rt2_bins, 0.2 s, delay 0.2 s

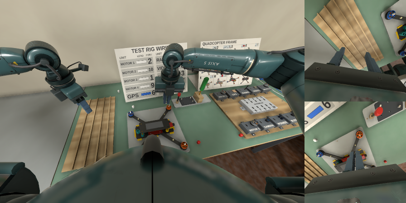R 430 -66 125, 1 0 -100, -1 -100 0, 5. L 377 286 149, 1 1 -100, -58 -81 -1, 62. Base. Head 0 48. Camera 108 0 476, 67 0 -74, 0 -100 0

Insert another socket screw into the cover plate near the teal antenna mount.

0 111 153 119 128 128 202 255 128 128 128 128 128 128 112 128 128 128 128 128
